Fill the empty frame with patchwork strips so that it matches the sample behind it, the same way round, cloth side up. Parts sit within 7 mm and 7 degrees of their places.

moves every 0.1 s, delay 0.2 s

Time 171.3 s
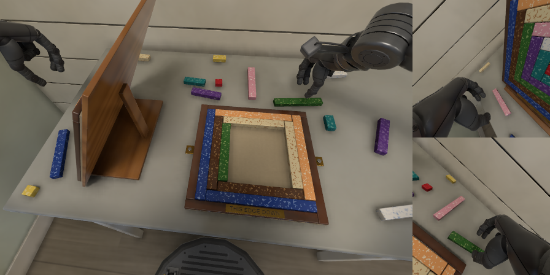C557 R563593349500600500501500600035t515522624i524571625m506572625r490540566l479540559e618534267 L408570340500600501472501404035t515478625i524428626m506428626r490460566l479462559e364553255 E506547

R501521500e497506505
R500513500e498503503
R501506499
hold
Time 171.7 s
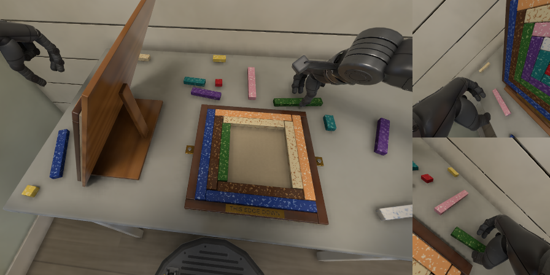C557 R563602349501600500500500600036t515521624i524572625m506572625r490540566l479540559e617536269 L408570340500600501472501404035t515478625i524428626m506428626r490460566l479462559e364553254 E506547

hold
hold
R500499499t500506500i500495500m500495500
R500500499501500501500t500511500i500489500m500489500
Rt500503500i500499500m500499500
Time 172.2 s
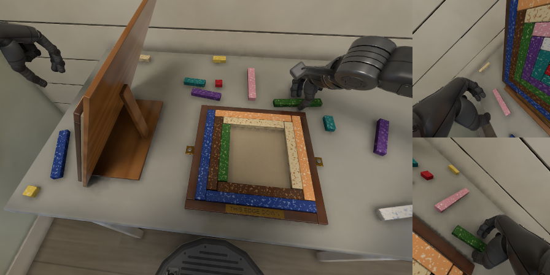C557 R563603349501600500501500600034t515522624i524571625m506572625r490540566l479540559e617537269 L408570340500600500472501404035t515478625i524428626m506428626r490460566l479462559e364553255 E506547

R500500499t500507499i499497499m500497499r500500498l500500498
Rt500499500i500496500m500496500r500500501l500499500
Rt500502500i500497500m500497500r500500501
Rt500505499i500497500m500497500r500500499l500500499
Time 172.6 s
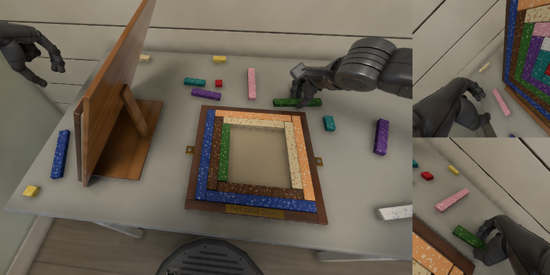C557 R563604349500600501500499600021t515529624i524565625m506565625r490540565l479539558e617537269 L408570340500600500472501404035t515478625i524428626m506428626r490460566l479462559e364553255 E506547

R501498499t501511497i499497499m500497498r500500497l501500497
R501489499t501511497
R499478497499500500500t501511497i499494498m499495498r500500497l501501497
R492468487498500501500r500500497
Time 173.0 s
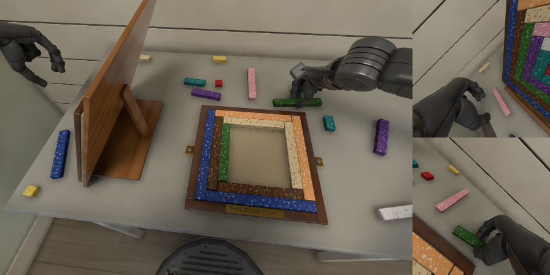C557 R563603349500600500501500600019t515531624i524564625m507564625r490540564l479539557e617537269 L408570340500600500472501404035t515478625i524428626m506428626r490460566l479462559e364553255 E506547

R484467474496501502500l500500498
R476476461493501503500r500500497l500500498e501484494
R470488452491502503500l500500498
R468497448490502503500
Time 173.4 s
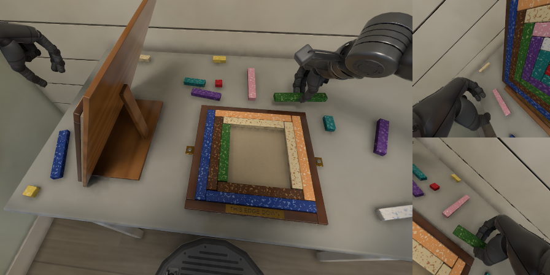C557 R557591340497600495501505600018t515530624i523563625m506564625r490540561l479540554e618531266 L408570340500600500472501404035t515478625i524428626m506428626r490460566l479462559e364553255 E506547

R467498448491502503500r500501498l500501498
R467497447491502504500e493490505
R467497447490502504500e492489508
R468498448490502504500r499501498l500501499e490490508
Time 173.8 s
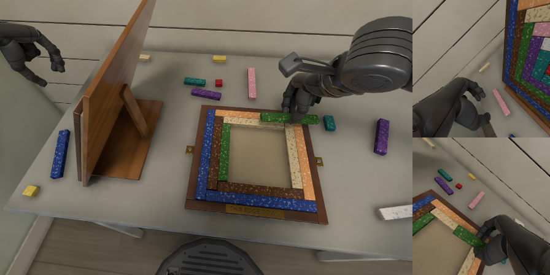C557 R543590319493598483504517598018t515530624i523563625m506564625r490541558l479541552e617528267 L408570340500600500472500404035t515478625i524428626m506428626r490460566l479462559e364553255 E506547

R468499449490502504500e486491512
R472502456492502503500
R478505464493502503500r500502499
R486509475
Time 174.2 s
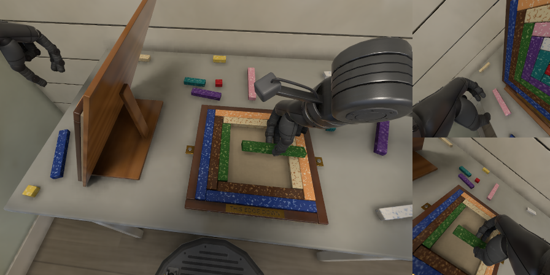C557 R529590297487595471506530595018t515530624i523563625m506564625r490541556l478542551e612524271 L408570340500600501472501404035t515478625i524428626m506428626r490460566l479462559e364553255 E506547

R493509487497501501500
R498506494
R499502498499500501500
hold
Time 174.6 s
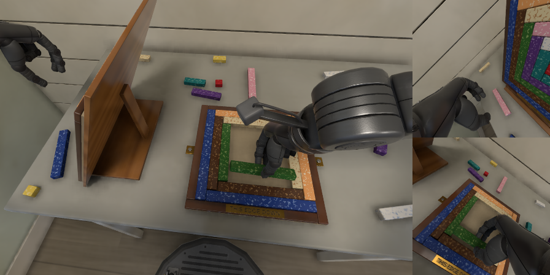C557 R526593292485593467507534594018t515530624i523563625m506564625r490543556l478542551e609525275 L408570340500600500472500404035t515478625i524428626m506428626r490460566l479462559e364553255 E506547

hold
R502506499
R502512498501499500500
R502515498
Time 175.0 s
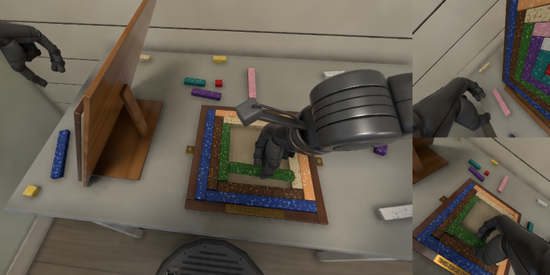C557 R526594292485593467506534594018t515530624i523563625m506564625r490543556l478542551e610526275 L408570340500600501472501404035t515478625i524428626m506428626r490460566l479462559e364553255 E506547

R502512498
R503508498
R504504499
R503503499500500497500
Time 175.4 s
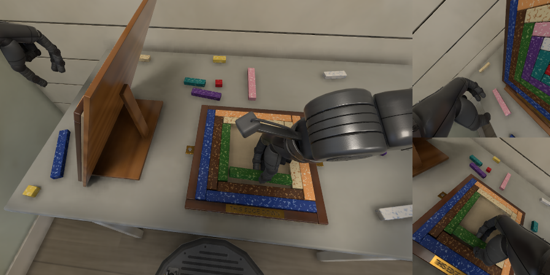C557 R526599291485593468506534594018t515530624i523563625m506564625r490543556l478542551e610529275 L408570340500600500472501404035t515478625i524428626m506428626r490460566l479462559e364553255 E506547

R501503499500500493500e487493511
R499504499499500491500
R498504500499501492500
R499502500500501495500
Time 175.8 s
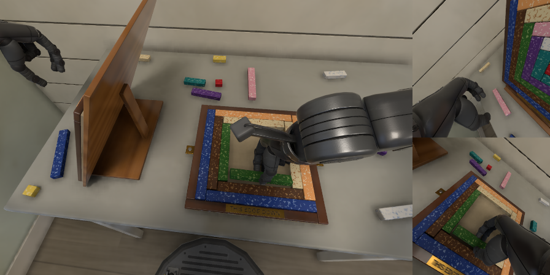C557 R527601291492594467508534594018t516530624i524564625m506564625r490543556l478542551e606527279 L408570340500600500472500404035t515478625i524428626m506428626r490460566l479462559e364553255 E506547

R500500499500500498500
hold
hold
Rt500508498i499496499m500497499
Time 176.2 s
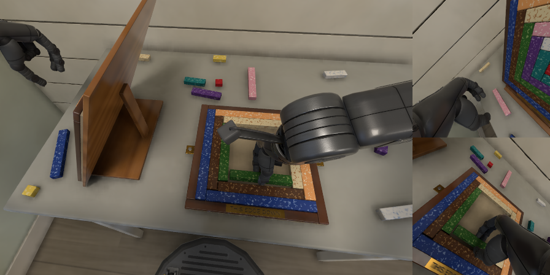C557 R526601291496594466510534594018t515530624i524563625m506564625r490543556l478542551e603527281 L408570340500600501472501404035t515478625i524428626m506428626r490460566l479462559e364553255 E506547

R500498499t500503500i500499500m500499500
Rt500499500i500501500m500501500
R501498498t500499500i500501500m500501500
R501498495t500498500i500502500m500502500
R500497492t500498500i500503500m500503500
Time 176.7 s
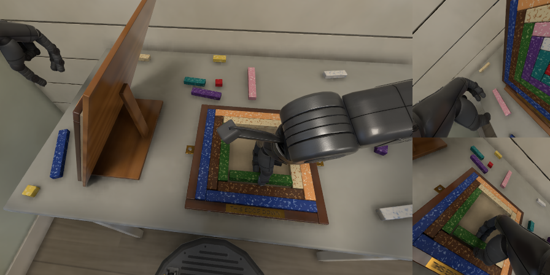C557 R526601291496594466510534594021t515529624i524565625m506565625r490543556l478542551e603526281 L408570340500600500472501404035t515478625i524428626m506428626r490460566l479462559e364553255 E506547

R500498490t500495500i500505500m500505500r500499501l500499501
R500499491t500495500i500505500m500505500r500499502
R500499494r500498506l501498505
Ri500502500r500499504l501499504
